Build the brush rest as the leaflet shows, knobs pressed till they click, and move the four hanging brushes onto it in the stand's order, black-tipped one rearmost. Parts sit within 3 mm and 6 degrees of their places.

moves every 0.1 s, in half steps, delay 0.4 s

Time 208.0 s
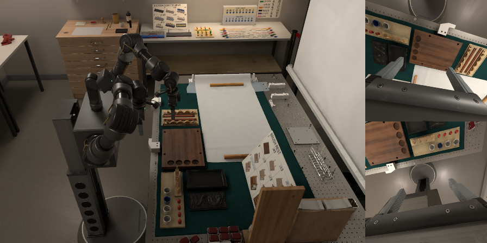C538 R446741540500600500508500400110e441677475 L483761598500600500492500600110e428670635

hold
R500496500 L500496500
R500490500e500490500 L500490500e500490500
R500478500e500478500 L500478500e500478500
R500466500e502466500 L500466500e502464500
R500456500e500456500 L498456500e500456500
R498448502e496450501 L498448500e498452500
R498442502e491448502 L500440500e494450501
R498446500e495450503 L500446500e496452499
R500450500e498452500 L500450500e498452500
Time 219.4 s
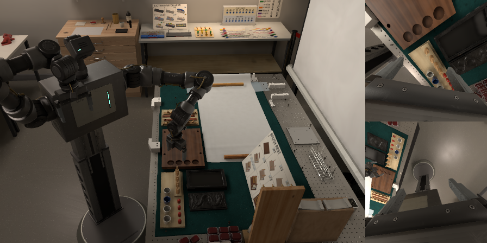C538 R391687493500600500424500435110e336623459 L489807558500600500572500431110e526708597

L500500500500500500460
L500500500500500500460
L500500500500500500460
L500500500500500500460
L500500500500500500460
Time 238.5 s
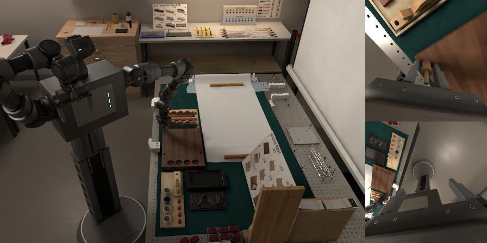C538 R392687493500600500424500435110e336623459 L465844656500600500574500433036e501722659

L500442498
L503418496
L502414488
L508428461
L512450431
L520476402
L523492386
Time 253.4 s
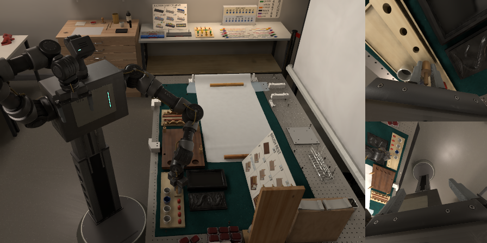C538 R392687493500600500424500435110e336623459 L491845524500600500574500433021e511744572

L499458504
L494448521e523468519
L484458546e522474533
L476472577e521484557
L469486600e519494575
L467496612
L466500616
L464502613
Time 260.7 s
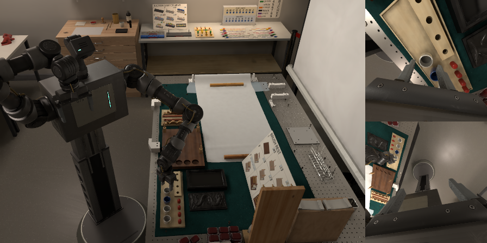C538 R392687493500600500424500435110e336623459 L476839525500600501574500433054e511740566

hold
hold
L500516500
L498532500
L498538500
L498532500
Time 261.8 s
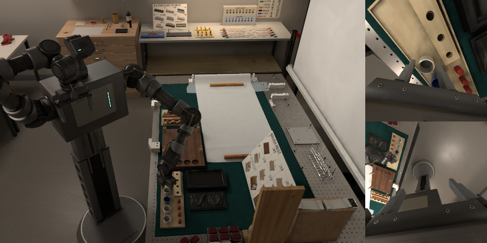C538 R392687493500600500424500435110e336623459 L475847524500600500574500433054e508745566

L500500500500500500460
L500500500500500500460
L500500500500500500490
L500500500500500500490
L500500500500500500490
hold
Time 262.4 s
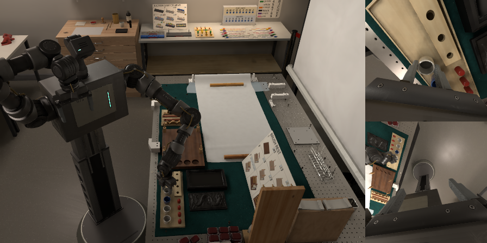C538 R392687493500600500424500435110e336623459 L476847524500600500574500433040e508746566

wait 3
L503476505
L507452514
L521444539
L533454568
L546474593
L552488607
L556500614
L558502614
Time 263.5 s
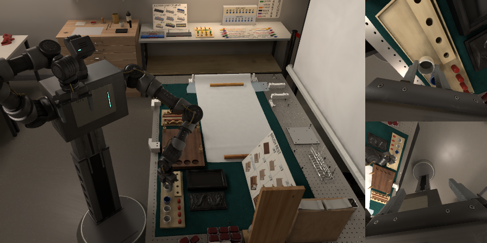C538 R392687493500600500424500435110e336623459 L477840527500600500574499433040e511742569

L558502614e515466624
L555500611e508462618
L555500611e499462616
L553502609e491464611
L545502589e490468586
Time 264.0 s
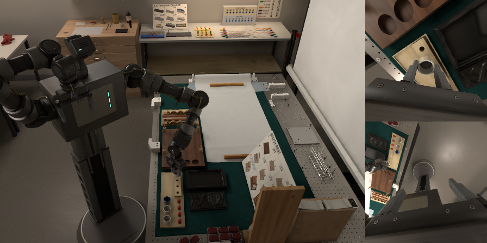C538 R392687493500600500424500435110e336623458 L490837552500600500574500433040e519736596

L533500566
L517498534
hold
L500500500
hold
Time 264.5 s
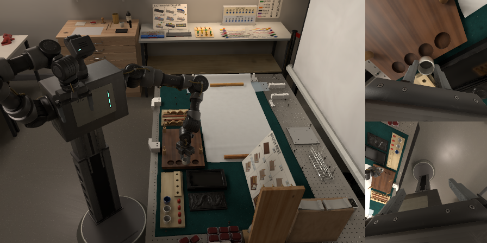C538 R392687493500600500424500435110e336623458 L503837578500600500574500433040e519727622

hold
hold
hold
hold
hold
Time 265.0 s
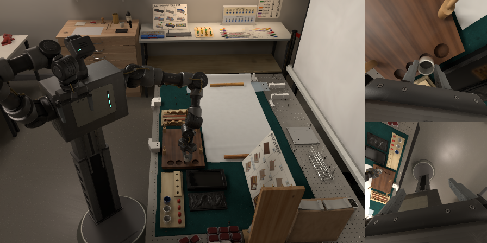C538 R392687493500600500424500435110e336623459 L505837582500600500574500433040e518725627

hold
hold
L498516498
L498532498
L498536498
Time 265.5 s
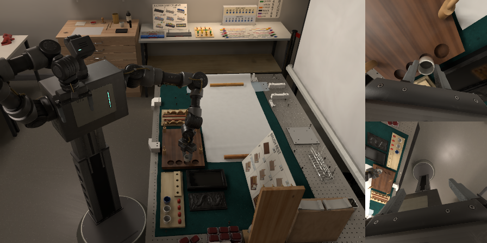C538 R392687493500600500424500435110e336623459 L505837582500600500574500433040e518725626

L500528498
L500522500
L500520500
hold
hold
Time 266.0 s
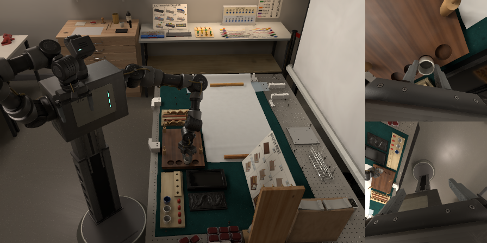C538 R392687493500600500424500435110e336623459 L505843582500600500574500433040e518728625

L500500500
hold
hold
L500500500500500500514
hold
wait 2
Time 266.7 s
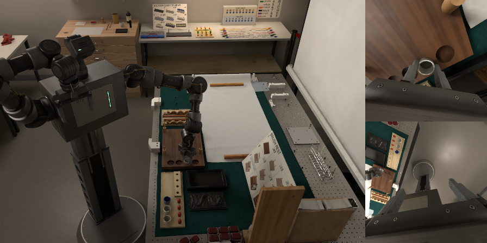C538 R392687493500600500424500435110e336623459 L505846582500600500574500433040e518731623

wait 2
L495478493
L492460480
L482456449
L469468420
L460484396e512522402
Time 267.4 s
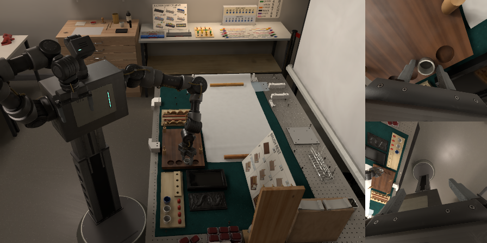C538 R392687493500600500424500435110e336623459 L505846582500600500574500433054e518731623

L458496387e507528387
L457504383e500530380
L455504382e491532378
L454502384e484528380
L454502386e477524383
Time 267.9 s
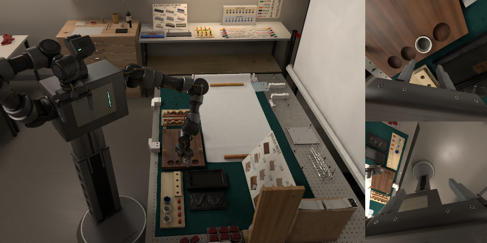C538 R391687493500600500424500435110e336623459 L499838569500600500574500433054e520731614

L452502384e469520381
L455504382
L455502382
L458504389
L463502411
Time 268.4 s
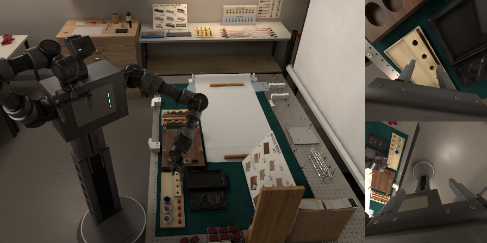C538 R392687493500600500424500435110e336623459 L489839541500600500574500433054e517738585

L474502436
L486500467
L495500487
hold
hold
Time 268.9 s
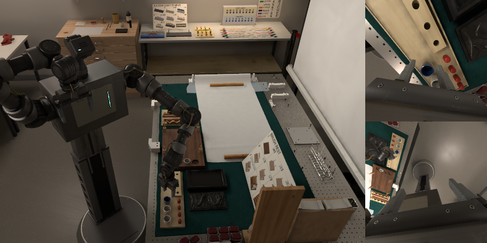C538 R392687493500600500424500435110e336623458 L478840514500600500574500433054e507742559

hold
hold
hold
L500516500
L500530500
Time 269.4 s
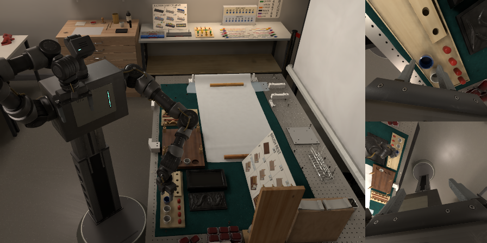C538 R392687493500600500424500435110e336623458 L477840509500600500574500433054e504742555

L500538502
L502532500
L500520500
hold
hold
L500500500
